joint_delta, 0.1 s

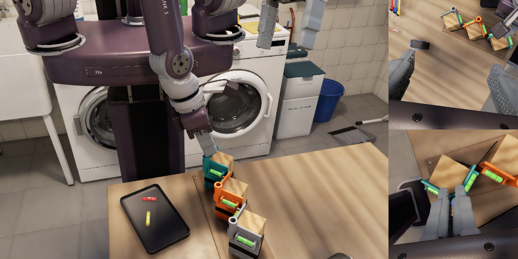R joints -50 28 35 106 -65 -13 -151, 267 129 979, 2 34 -94, 100 -4 0, 8. L joints 35 -16 6 142 39 42 42, 304 246 1227, 40 -23 -88, -89 -31 -33, 94. Torso joints 844. Camera 818 3 1434, -80 13 -58, 17 99 0

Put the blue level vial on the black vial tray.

R501503419563438506563492
